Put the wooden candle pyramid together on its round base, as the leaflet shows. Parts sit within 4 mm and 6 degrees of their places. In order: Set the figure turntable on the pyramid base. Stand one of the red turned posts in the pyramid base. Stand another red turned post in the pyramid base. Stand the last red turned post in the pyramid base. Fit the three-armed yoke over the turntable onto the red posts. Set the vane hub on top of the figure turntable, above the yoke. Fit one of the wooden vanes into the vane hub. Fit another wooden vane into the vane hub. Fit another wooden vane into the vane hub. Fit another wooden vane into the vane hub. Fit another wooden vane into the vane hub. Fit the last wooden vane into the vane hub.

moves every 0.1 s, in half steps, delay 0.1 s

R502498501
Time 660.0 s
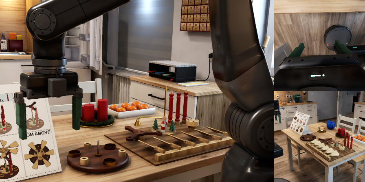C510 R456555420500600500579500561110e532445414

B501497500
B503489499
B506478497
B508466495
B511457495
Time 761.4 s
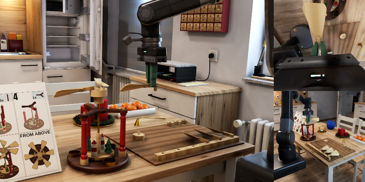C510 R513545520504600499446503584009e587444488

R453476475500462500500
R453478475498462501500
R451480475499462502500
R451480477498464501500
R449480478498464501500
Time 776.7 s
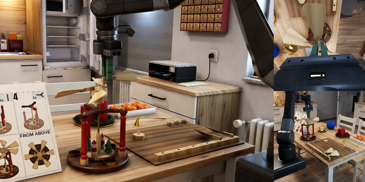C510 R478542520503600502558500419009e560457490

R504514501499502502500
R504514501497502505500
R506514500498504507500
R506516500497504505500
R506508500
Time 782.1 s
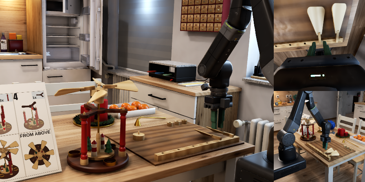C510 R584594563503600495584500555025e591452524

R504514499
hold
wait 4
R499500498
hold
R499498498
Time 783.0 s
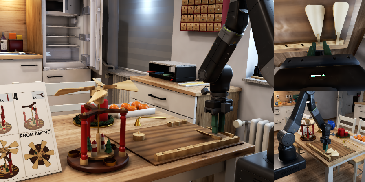C510 R584597563503600495583500556025e589454527

hold
hold
R499514498501500502497
R499526498501500502495
R500530500
R499526498
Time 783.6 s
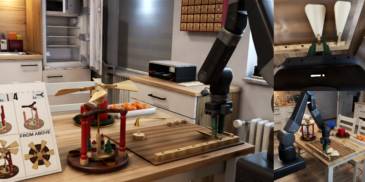C510 R584600563502600496583501556025e587456530

R499516498
hold
hold
R500498500500500500493
hold
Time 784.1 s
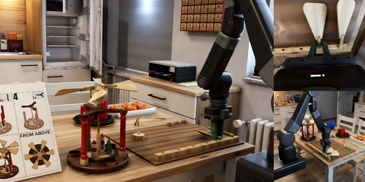C510 R584603563502600496583501556020e585458533

R501498498500500500495
hold
R501500498500500500497
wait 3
R501482498
R501466498
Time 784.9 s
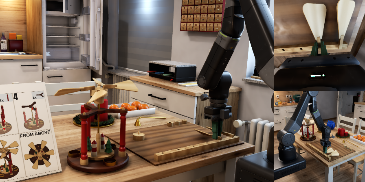C510 R584603563502600496583501556009e585458533

R500452500
R499446498500498500500
R493430496500496500500
R483416493500492500500
R467406487500490500500
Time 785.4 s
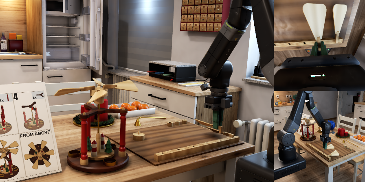C510 R583590563502600496582501557009e592450522

R453404483500490500500
R439408479500490500500
R430416477501488502500
R422424476501488502500
R417428473501490502500
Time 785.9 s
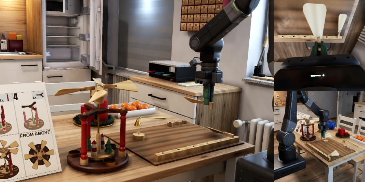C510 R570566558502600497576500565009e601443502

R413434474500490500500
R410438473500488500500
R406444474499488502500
R404446473499490502500
R402450473501490502500
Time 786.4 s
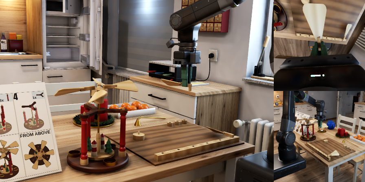C510 R546548551502600498569500572009e599442496

R401454471501488502500
R401458471499488502500
R401460469499490502500
R398464468501490502500
R400466466501488502500
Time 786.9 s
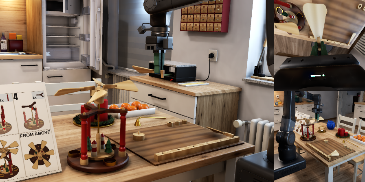C510 R519536544502600498561501579009e589444495

R399472464501488502500
R399476462501490502500
R400480459501490502500
R401484455501490502500
R402494452501488502500
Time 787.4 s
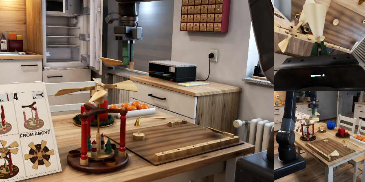C510 R491529534501600499553500585009e572451495

R403504450501488502500
R411522448501490502500
R424538450501490502500
R452546466498492501500
R478544484498494501500
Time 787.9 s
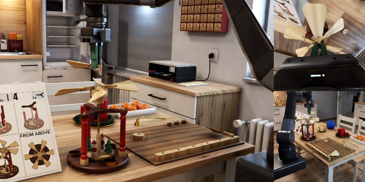C510 R466532521501600500544499590009e553463491

R494530495501498502500
R501514498
hold
hold
hold
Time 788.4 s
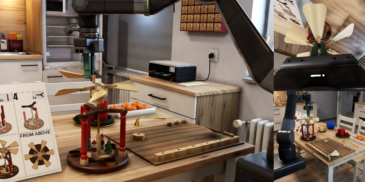C510 R462540519501600500542500591009e549466491

hold
hold
R504498501
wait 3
R502510501
R502520501
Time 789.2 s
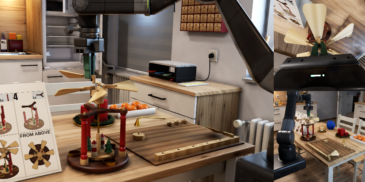C510 R462540519501600500542500591009e549466491

R502520501
R502514499
R504512499
R504514499500502500500
R504516501500504500500
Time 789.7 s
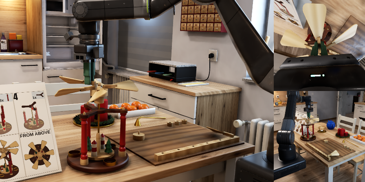C510 R463545519501600500542500591009e548466491

R502514501
R502508501
R504502499
hold
hold
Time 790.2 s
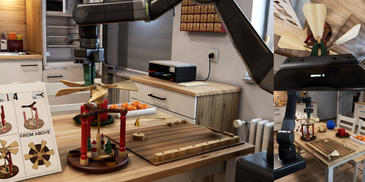C510 R463548519501600500544500590009e548467491

R502498499500502500513
R502496499
hold
hold
hold
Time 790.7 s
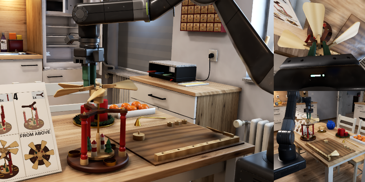C510 R463548519501600500544500590022e548467491

hold
hold
hold
R504476501
R509450502
